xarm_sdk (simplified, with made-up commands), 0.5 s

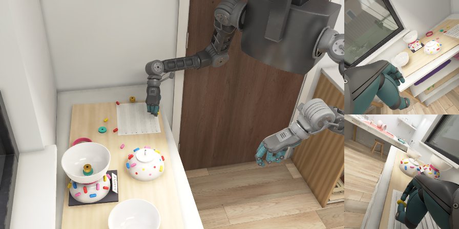R 344 -390 59, 2 11 -99, 85 52 7, 1, tips 18 34 107, 19 56 108, 7 44 67, -10 42 59. L 518 241 313, 0 0 -100, -77 64 0, 40, tips 15 -19 125, 23 -74 125, 6 -74 125, -10 -40 66. Base. Camera 1408 492 1183, -62 -46 -63, -62 78 4
right.set_servo_cartesian([344.4, -390.5, 59.3, 175.9, -4.5, 121.8])
right.set_gripper_position(11)
right.move_thumb(17.8, 33.9, 106.6)
right.move_index(18.6, 56.3, 107.9)
right.move_middle(6.6, 43.9, 67.1)
right.move_ring(-9.8, 41.6, 59.3)
left.set_servo_cartesian([518.1, 241.3, 313.0, -180.0, 0.0, -130.1])
left.set_gripper_position(355)
left.move_thumb(14.7, -19.2, 124.6)
left.move_index(23.3, -74.1, 125.4)
left.move_middle(6.1, -74.5, 124.8)
left.move_ring(-10.2, -40.3, 66.2)
base.move(0.0, 0.0, 0.0)

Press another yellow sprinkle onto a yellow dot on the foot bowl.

right.set_servo_cartesian([406.7, -379.8, 81.6, 168.4, -24.8, 102.8])
right.set_gripper_position(3)
right.move_thumb(17.8, 36.6, 105.2)
right.move_index(19.7, 53.3, 106.7)
right.move_middle(6.6, 44.0, 69.0)
right.move_ring(-9.8, 41.0, 61.6)
left.set_servo_cartesian([518.0, 241.7, 313.5, -180.0, 0.0, -130.1])
left.set_gripper_position(352)
left.move_thumb(14.7, -19.5, 123.9)
left.move_index(23.3, -74.3, 125.5)
left.move_middle(6.0, -74.7, 124.9)
left.move_ring(-10.3, -40.3, 65.7)
base.move(0.0, 0.1, 0.0)
